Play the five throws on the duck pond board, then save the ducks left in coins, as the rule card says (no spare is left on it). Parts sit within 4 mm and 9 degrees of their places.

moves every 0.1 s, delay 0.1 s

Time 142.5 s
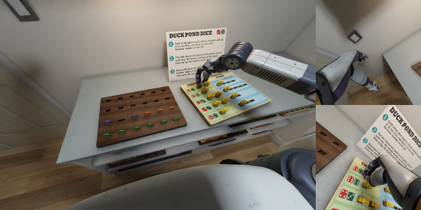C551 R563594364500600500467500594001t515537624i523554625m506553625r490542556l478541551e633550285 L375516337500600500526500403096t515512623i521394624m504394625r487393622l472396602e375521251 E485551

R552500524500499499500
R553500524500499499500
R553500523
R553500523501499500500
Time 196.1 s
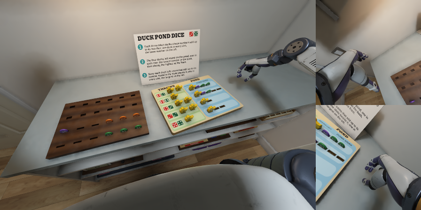C551 R627595376500600500458500591029t515525624i524569626m506569625r490540566l478539559e636550274 L375516337499600500526500403096t515512623i521394624m504394625r487393622l472396602e374521251 E485551

hold
hold
hold
hold
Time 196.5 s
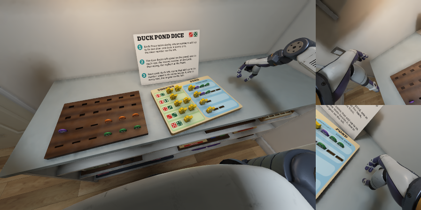C551 R628594376501600500458500591029t515525624i524569626m506569625r490540566l478539559e638550274 L375516337500600500526500403096t515512623i521394624m504394625r487393622l472396602e376521252 E485551

hold
hold
hold
hold
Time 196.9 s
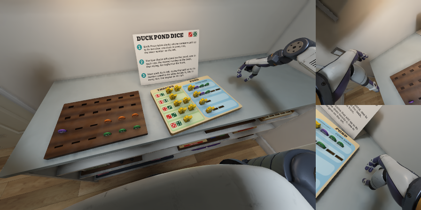C551 R627594376500600500458500591029t515525624i524569626m506569625r490540566l478539559e637550274 L375516337500600500526500403096t515512623i521394624m504394625r487393622l472396602e375521251 E485551

hold
R494500498
R487500494500501500500
R476500490
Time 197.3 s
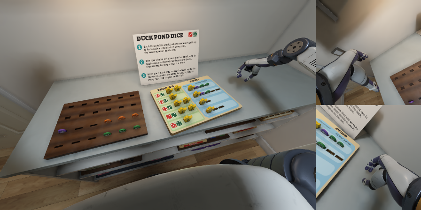C551 R627594376500600500458500591029t515525624i524569626m506569625r490540566l478539559e637550274 L375516337500600500526500403096t515512623i521394624m504394625r487393622l472396602e375521251 E485551

R468500486500501500500
R458500482500501500500
R451500479
R447501477500501500500
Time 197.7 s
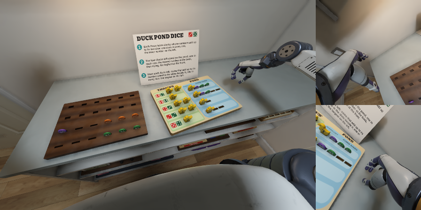C551 R614594371501600500460500591029t515525624i524569626m506569625r490540566l478539559e638551269 L375516337500600500526500403096t515512623i521394624m504394625r487393622l472396602e375521251 E485551

R446501476
R447500477500502501500
R446500477
R447500478
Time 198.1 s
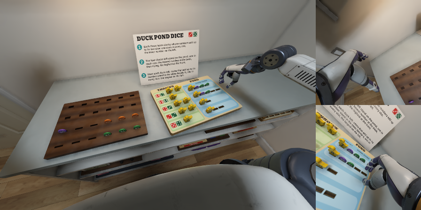C551 R593595361501600501461500592029t515525624i524569626m506569625r490540566l478539559e639550265 L375516337500600500526500403096t515512623i521394624m504394625r487393622l472396602e375521252 E485551

R447501478499501500500
R447501477
R446500478500501501500
R445500480500501501500
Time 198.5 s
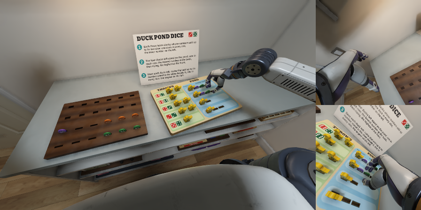C551 R571595351501600500463500593029t515525624i524569626m506569625r490540566l478539559e638550270 L375516337500600500526500403096t515512623i521394624m504394625r487393622l472396602e375521251 E485551

R445501482
R443501486499501500500e480497546 Le500499500
R442501490500501500500
R443500491500501500500
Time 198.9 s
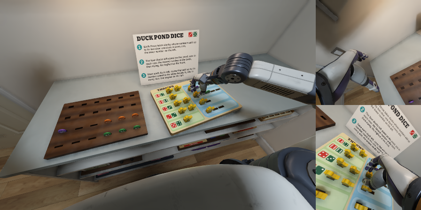C551 R549595344500600500464500593029t515525624i524569626m506569625r490540566l478539559e633551284 L375516337500600500526500403096t515512623i521394624m504394625r487393622l472396602e375521252 E485551

R443501489
R444500486500501500500
R444500482500502500500e451496550
R447500478e449493544
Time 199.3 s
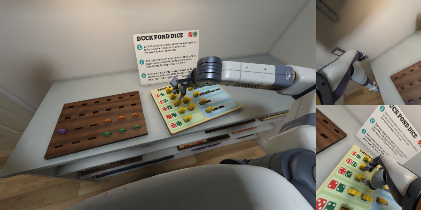C551 R526595339500600500465500594029t515525624i524569626m506569625r490540566l478539559e617550306 L375516337500600500526500403096t515512623i521394624m504394625r487393622l472396602e375521251 E485551

R448500475500501500500
R451500471500501500500
R451500468
R453501465500501501500
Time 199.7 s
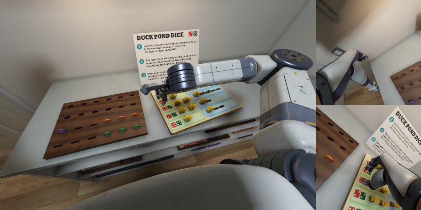C551 R505594329501600500467500595029t515525624i524569626m506569625r490540566l478539559e595547323 L375515337500600500526500403096t515512623i521394624m504394625r487393622l472396602e376520252 E485551

R453501465e431497520
R452501467500501500500e427495514
R450500470e428488508
R449500473499501500500e430483500
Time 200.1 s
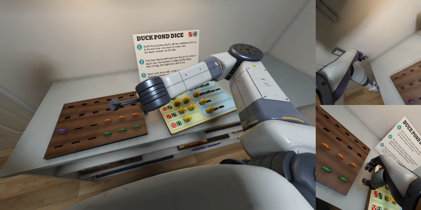C551 R485595315500600501469499595029t515525624i524569626m506569625r490540566l478539559e566546331 L375516337500600500526500403096t515512623i521394624m504394625r487393622l472396602e375521251 E485551

R448500475499501500500e432487494
R448501476500501500500e437503492
R449503477500501501500e441510488
R451508479500501501500e446511485
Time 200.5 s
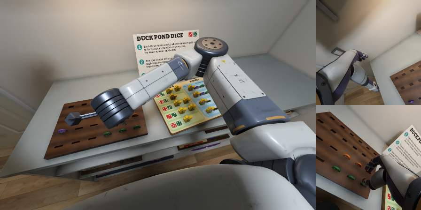C551 R464596305501600500470500595029t515525624i524569626m506569625r490540566l478539559e539543330 L375516337500600500526500403096t515512623i521394624m504394625r487393622l472396602e375521251 E485551

R456513481500501500500
R469518486500501500500
R481520492500501501500
R492516497500501501500
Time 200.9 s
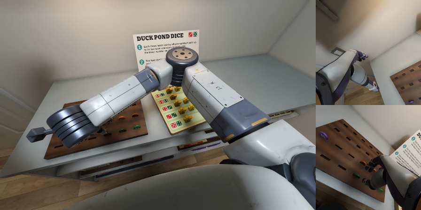C551 R447600297501600500472500596029t515525624i524569626m506569625r490540566l478539559e520547324 L375516337500600500526500403096t515512623i521394624m504394625r487393622l472396602e375521251 E485551

R498510499500501501500
R500504500
hold
hold
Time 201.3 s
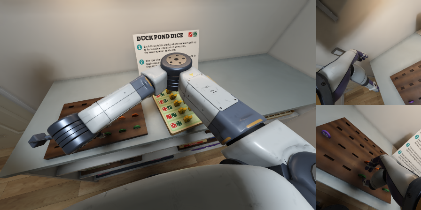C551 R445605296500600500473500596029t515525624i524569626m506569625r490540566l478539559e517550322 L375516337500600500526500403096t515512623i521394624m504394625r487393622l472396602e375521251 E485551

R500500500
hold
R500503500t500504500i500494500m500495500
R500509500
R500513500t500504500i500494500
R500514500t499504500i500494500m500495500
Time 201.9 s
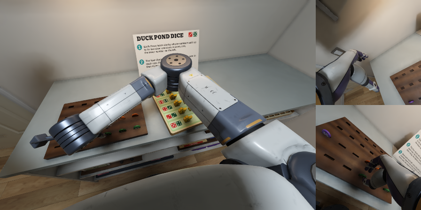C551 R445607296500600500473500596022t516528624i524565626m506565625r490540566l478539559e517551322 L375516337500600500526500403096t515512623i521394624m504394625r487393622l472396602e375521251 E485551

R500511500i500494500m500495500e499511499
R500508500t500503500i500494500e501510500
Rt500504500i500494500m500495500
R500501500t500504500i500494500m500495500
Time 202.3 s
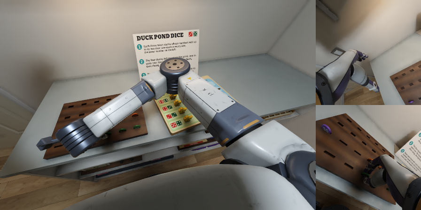C551 R445611296500600500473500596013t515531624i524558626m506560625r490540566l478539559e517555322 L375516337500600500526500403096t515512623i521394624m504394625r487393622l472396602e375521251 E485551

Rt500504500i500494499m500495500
Rt500504500i500496499m500495500
Rt500499500i500498499m500495500
Rt500504499i499497499m500499499
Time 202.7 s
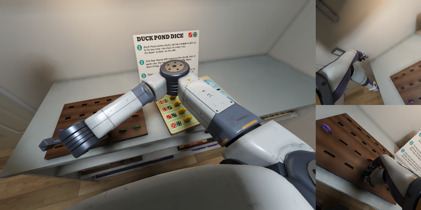C551 R445612296500600500473500596004t515535625i524553626m506554625r490540566l478539559e517556322 L375517337500600500526500403096t515512623i521394624m504394625r487393622l472396602e375521251 E485551

Rt501510497i498494498m500498498r500501498l501501498
Rt502516495i498492497m500497497r500500497
Rm500495497l501501497
Ri498491496m499494497r500500497
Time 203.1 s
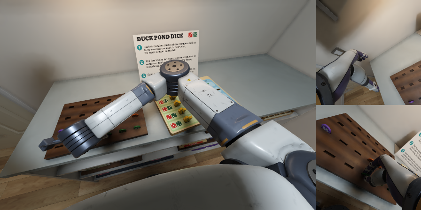C551 R445612296500600500473500596002t515536624i524553626m506554625r490541564l479540558e517556322 L375517337500600500526500403096t515512623i521394624m504394625r487393622l472396602e375521251 E485551

Rr500500497l500500498
Ri497491497l500500498
R500497500r500500497l500500498
R500493500
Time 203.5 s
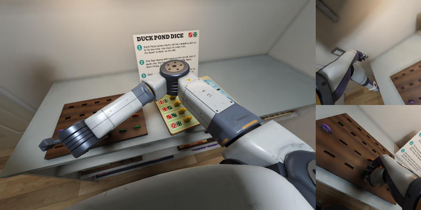C551 R445612296500600500473500596001t515536624i524553626m506553625r490540561l479540555e517556322 L375517337500600500526500403096t515512623i521394624m504394625r487393622l472396602e375521251 E485551

R500485500r500501497l500501498
R501475500
R508467504e508479504 Le501500500
R520463510r500501498l500501498e523462510
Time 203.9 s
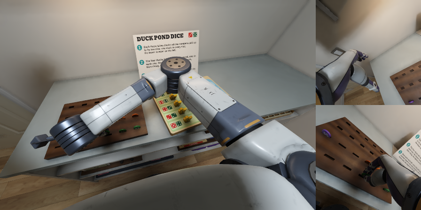C551 R445605296500600500473500596001t515536624i524552626m506553625r490541558l479541553e517553322 L375517337500600500526500403096t515512623i521394624m504394625r487393622l472396602e375521251 E485551

R534469518500499500500e537448511
R546480523e550455512
R552492525r499501499e559475513
R553498526499499499500e563493512
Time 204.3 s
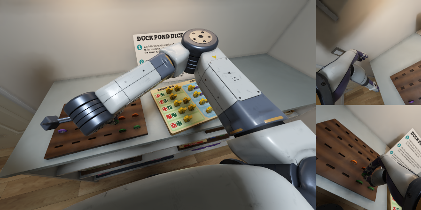C551 R459594303499600500472499596001t515536624i524552626m506553625r490542556l478542551e531536327 L375516337500600500526500403096t515512623i521394624m504394625r487393622l472396602e375521251 E485551

R552500528500498499500e565499508
R552500528e569501504
R551500529500499500500e571504498
R549500530
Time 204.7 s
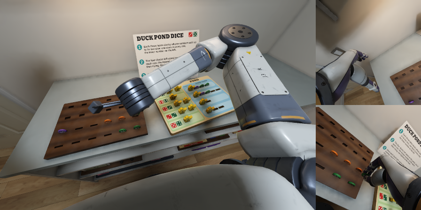C551 R481593314500600500470500595001t515536624i524552626m506553625r490542556l478542551e557534330 L375516337500600500526500403096t515512623i521394624m504394625r487393622l472396602e375521251 E485551

R549500533500499499500
R549501533
R550500532500499500500
R551500529500499500500
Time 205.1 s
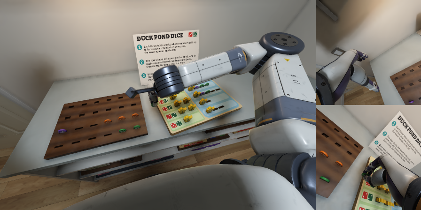C551 R501594328500600500469500595001t515536624i524552626m506553625r490542556l478542551e586538326 L375516337500600500526500403096t515512623i521394624m504394625r487393622l472396602e375521251 E485551

R553500527
R553500523500499500500
R554500521
R555500519501499500500
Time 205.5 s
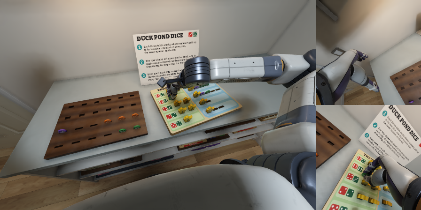C551 R522594338500600500468500595001t515536624i524552626m506553625r490542556l478542551e611542311 L375516337500600500526500403096t515512623i521394624m504394625r487393622l472396602e375521251 E485551

R556500519
R556500520500499500500
R555500522500499500500
R554500524500499500500
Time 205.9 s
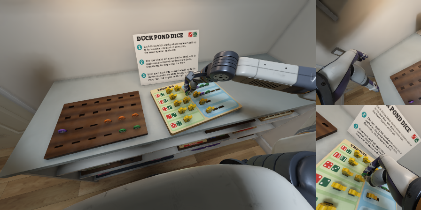C551 R544594347500600500466500594001t515536624i524552626m506553625r490542556l478542551e628547292 L375516337500600500526500403096t515512623i521394624m504394625r487393622l472396602e375521251 E485551

R553500525500499499500
R553500526500499499500
R553500526500499500500t501514495i498491496m500495498r500501500
R553500526500499500500
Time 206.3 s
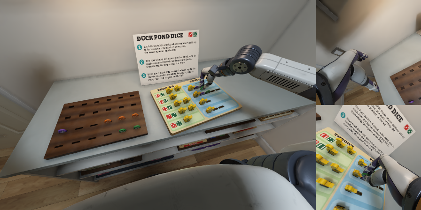C551 R566594357500600500465500594001t515536624i524552626m506553625r490542556l478542551e635550279 L375516337500600500526500403096t515512623i521394624m504394625r487393622l472396602e375521251 E485551

R550505525501499500500
R543514522501498500500
R532522516
R517526508
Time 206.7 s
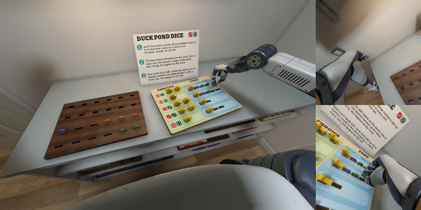C551 R585597367499600500463500593001t514537624i524551625m506554625r490543556l478542551e637551274 L375516337500600500526500403096t515512623i521394624m504394625r487393622l472396602e375521251 E485551

R506523502
R501515500
R499507500
R499503500
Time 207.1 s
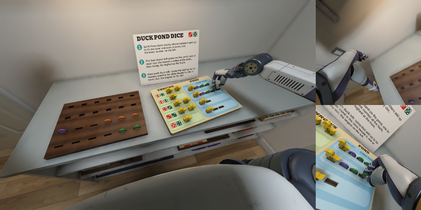C551 R588605368500600500463499593001t514537624i524551625m506554625r490543556l478542551e637551273 L375516337500600500526500403096t515512623i521394624m504394625r487393622l472396602e375521251 E485551

hold
Rt503513496i498492497m500494497
hold
R500500500500501500500
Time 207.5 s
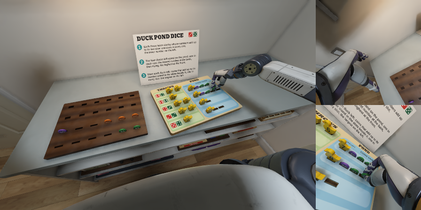C551 R588605368500600500463499593001t514537624i524552626m507554625r490543556l478542551e637551273 L375516337500600500526500403096t515512623i521394624m504394625r487393622l472396602e375521251 E485551

R500501501500504500500
R500503501500508500500
R499505501
R499506500
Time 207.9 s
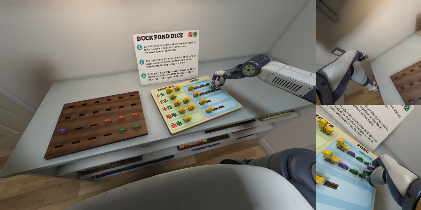C551 R588606368500600501469499595001t515537624i524552626m507554625r490543556l478542551e637551274 L375516337500600500526500403096t515512623i521394624m504394625r487393622l472396602e375521251 E485551

R500506500
R500506500
R500506500
R500507500
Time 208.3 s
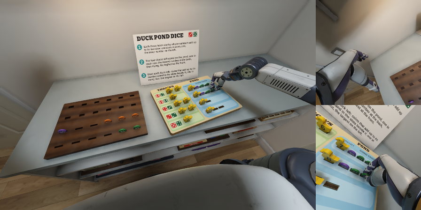C551 R588609368500600501470499595001t515537624i524552626m507554625r490543556l478542551e637551274 L375516337500600500526500403096t515512623i521394624m504394625r487393622l472396602e375521251 E485551

R500506500
hold
R500501500
hold
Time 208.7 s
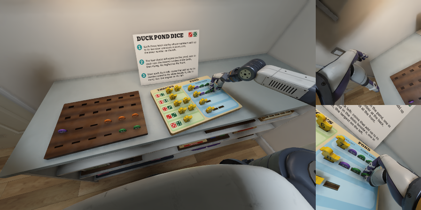C551 R588610368500600501470499595001t515536624i524552626m507554625r490543556l478542551e637551274 L375516337500600500526500403096t515512623i521394624m504394625r487393622l472396602e375521251 E485551

hold
Rt502509497i498494498m499496498
R500500500t500502500i500499500m500499500
R500499500t500498500i500502500m500502500
R500498500t500496500i500504500m500504500
R500493500t500494500i500508500m500508500r500500501l500500501
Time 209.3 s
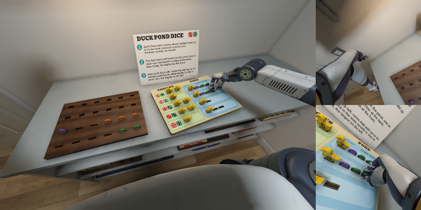C551 R588610368500600500470500595004t515535624i525553626m507555625r490543556l478542551e637551274 L375516337500600500526500403096t515512623i521394624m504394625r487393622l472396602e375521251 E485551

R500485500500501500500t500487500i500516500m500514500r500497503l501498503
R497475499t500492500m500511500r500498506l500499503
R491469496i499509499r500499504l501498505
R476472488r500500503
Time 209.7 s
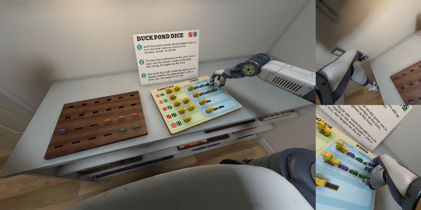C551 R587603368500600500471499596028t515524624i525568626m507568625r490541560l478540554e637551274 L375516337500600500526500403096t515512623i521394624m504394625r487393622l472396602e375521251 E485551

R461480479r500500502l500500503
R451489474r500500502l500500502
R448495473r500500502l500500502
R448500473r500500502
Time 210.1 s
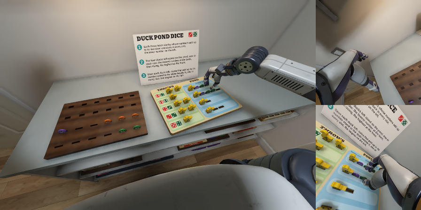C551 R571596359500600501471499596029t515524624i524569625m507569625r490541563l478540558e637550275 L375516337500600500526500403096t515512623i521394624m504394625r487393622l472396602e375521251 E485551

R448500474r500500502
R447500475r500500502l501500501e486496531 Le500500500
R446500476
R446500479
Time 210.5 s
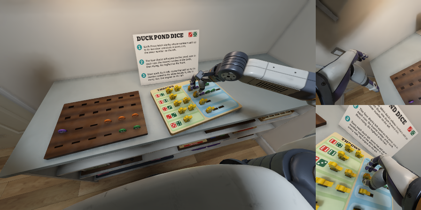C551 R550596348500600501471499596029t515524624i524569625m507569625r490541565l479539559e632550285 L375516337500600500526500403096t515512623i521394624m504394625r487393622l472396602e375521251 E485551

R445501481499501500500
R444500482
R444500482e456494549
R445500479
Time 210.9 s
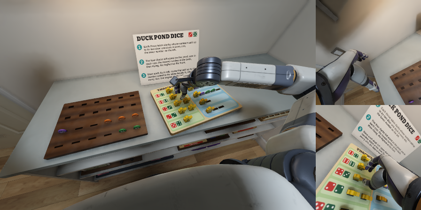C551 R527596340500600500472500596029t515524624i524569625m507569625r490541566l479539559e620549303 L375516337500600500526500403096t515512623i521394624m504394625r487393622l472396602e375521251 E485551

R446500476
R447500473
R450500470
R452500467e437496529
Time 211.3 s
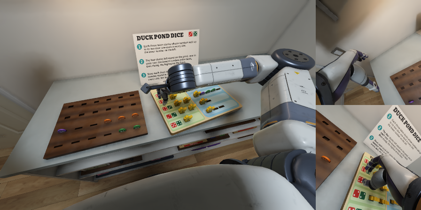C551 R506595330500600500472500596029t515524624i524569625m507569625r490541566l479539559e598546321 L375515337500600500526500403096t515512623i521394624m504394625r487393622l472396602e375520251 E485551

R454500465500501500500e432494523
R453500464e431496519
R453501464e429497512
R451500467e428485504
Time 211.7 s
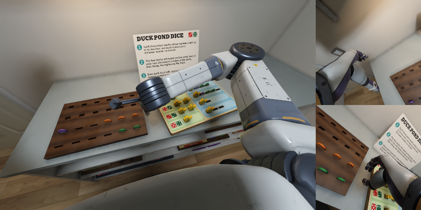C551 R487596316500600500473500596029t515524624i524569625m507569625r490541566l479539559e571546331 L375516337500600500526500403096t515512623i521394624m504394625r487393622l472396602e375521251 E485551

R451502470e431484498
R453506473e438492494
R458513477
R470518484
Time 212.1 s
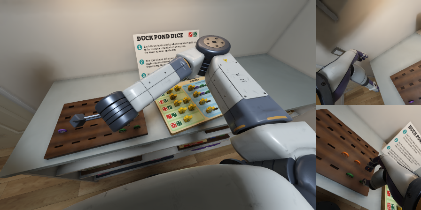C551 R468597304501600500473500596029t515524624i524569625m507569625r490541566l479539559e543541331 L375516337500600500526500403096t515512623i521394624m504394625r487393622l472396602e375521251 E485551

R483521491
R494517496500501501500
R498510499
hold
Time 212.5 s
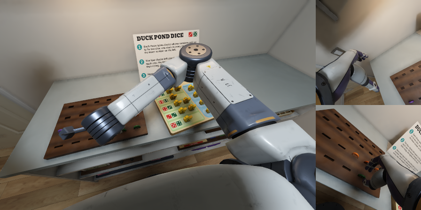C551 R461604300500600500473500596029t515524624i524569625m507569625r490541566l479539559e531546328 L375516337500600500526500403096t515512623i521394624m504394625r487393622l472396602e375521251 E485551

hold
hold
R500506500t500505500i500496500m499495500
R500511500
R500514500m500495500
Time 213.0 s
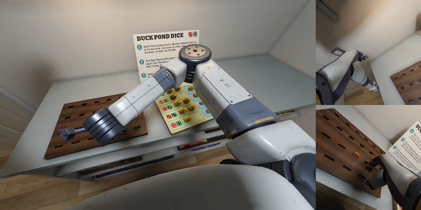C551 R461606300500600500474500596028t515525624i524568625m507568625r490541566l479539559e531547328 L375516337500600500526500403096t515512623i521394624m504394625r487393622l472396602e375521251 E485551

R500514500t500504500i500496500m500495500
R500510500t500504500i500496500m500495500
R500506500m500495500
Rt500504500i500496500m500495500
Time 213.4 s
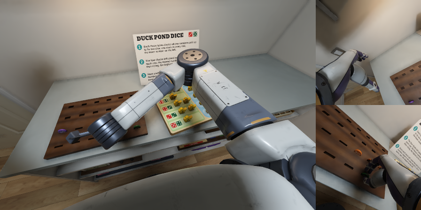C551 R461611300500600500473500596016t515531624i524563625m506561625r490541566l479539559e531550328 L375516337500600500526500403096t515512623i521394624m504394625r487393622l472396602e375521251 E485551

Rt500504500i500496500m500495500
Rt500504500i500496500m500495500
Rt500504500i500496500m500495500
Rt500504500i500496500m500495500
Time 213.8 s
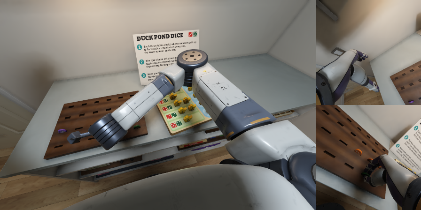C551 R461612300500600500474500596006t515535624i524558625m506555626r490541566l479539559e531550328 L375516337500600500526500403096t515512623i521394624m504394625r487393622l472396602e375521251 E485551

Rt500499500i500496500m500500499
Rt500499500i500495500m500500499
hold
Rt501509498i499499499m500495499
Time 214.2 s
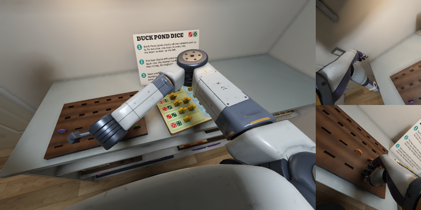C551 R461611300500600500473500596005t515535625i524554626m506555626r490541566l479539559e531550328 L375516337500600500526500403096t515512623i521394624m504394625r487393622l472396602e375521251 E485551

Rt501515495i499498498m499492497r500500497l500500497
Rt502518494i498496497m499491496
Ri499494498r500500497
R500496500t501514495r500500497l501500498
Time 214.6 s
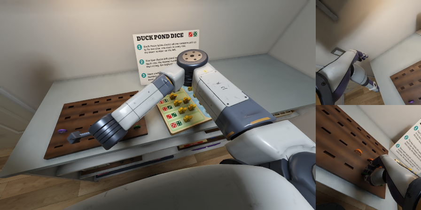C551 R461611300500600500474500596001t515538624i524555625m506554626r490541564l479539557e531550328 L375516337500600500526500403096t515512623i521394624m504394625r487393622l472396602e375521251 E485551

R500490500i499493498l501501498
R500480500r500500497l501501498e501487500
R503471501r500500497l500500498e504481500
R512465506500499500500e519475504
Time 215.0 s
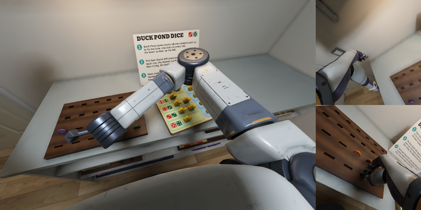C551 R461608300500600500474500596001t515538624i524554625m506553626r490541561l479540555e531548328 L375516337500600500526500403096t515512623i521394624m504394625r487393622l472396602e375521251 E485551

R525465513r500501497l500500498e534464504
R537474521500499500500e549468505
R546486525e561483505
R548496529499499500500r500501498l500501499e567496502
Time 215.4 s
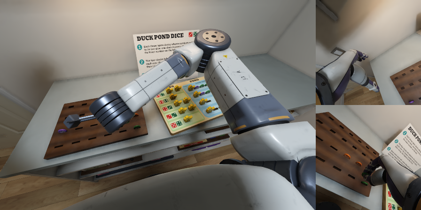C551 R470595305500600501472499596001t515538624i524554625m506553626r490541558l479540553e544536330 L375516337500600500526500403096t515512623i521394624m504394625r487393622l472396602e375521251 E485551

R547499532
R545500534500499499500
R545500535500499499500e569512488
R545500534500498500500
